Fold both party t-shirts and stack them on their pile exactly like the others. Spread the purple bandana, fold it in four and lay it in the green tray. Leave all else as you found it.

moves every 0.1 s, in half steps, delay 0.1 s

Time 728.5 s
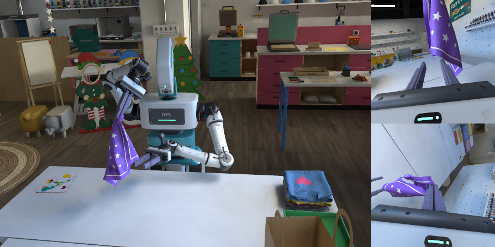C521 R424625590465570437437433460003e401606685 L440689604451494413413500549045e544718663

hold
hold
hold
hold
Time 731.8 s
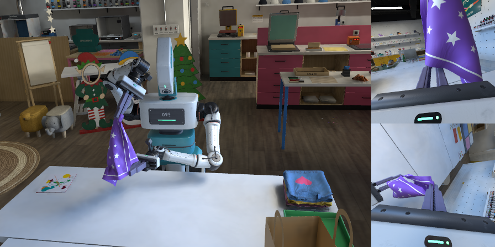C521 R424625590464570438436433462003e402606685 L430687584458491410409500542014e529714659

hold
hold
hold
hold
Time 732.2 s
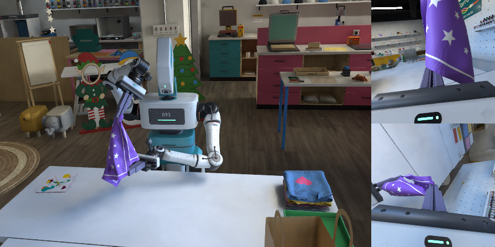C521 R424625590464570438436433462003e402606685 L430687584458491410409500542002e529714659

hold
hold
hold
hold
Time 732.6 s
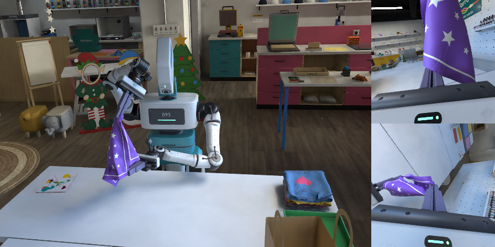C521 R424625590464570438436433462003e402606685 L430687584458491410409500542002e529714659

hold
hold
hold
hold
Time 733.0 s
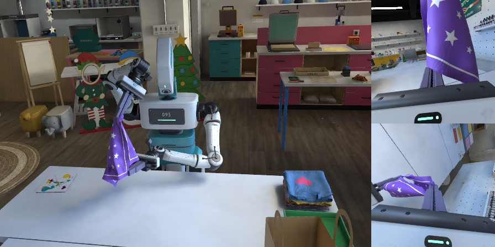C521 R424625590464570438436433462003e402606685 L430687584458491410409500542002e529714659

hold
hold
hold
hold
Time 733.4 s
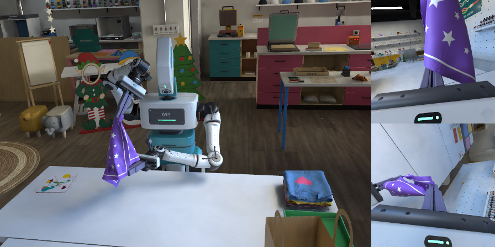C521 R424625590464570438436433462003e402606685 L430687584458491410409500542002e529714659

hold
hold
hold
hold
hold
